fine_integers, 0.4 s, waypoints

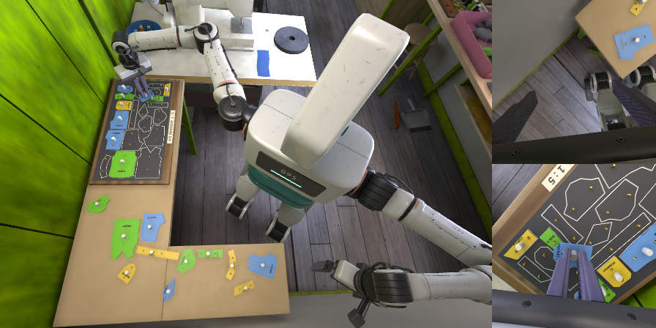R 15 -725 81, 0 0 -100, 94 -35 0, 12. L 300 280 200, 0 0 -100, 0 -100 0, 128. Base. Camera 440 -27 958, -39 -14 -91, -51 86 9
1488,-72496,8080,25802,17911,55,1218,30047,27963,19965,31410,-3,4,12800,0,0,0

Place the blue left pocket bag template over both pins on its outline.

-2419,-73859,7741,29318,11175,-87,833,30049,27951,19990,31414,-5,3,12800,4,5,-1
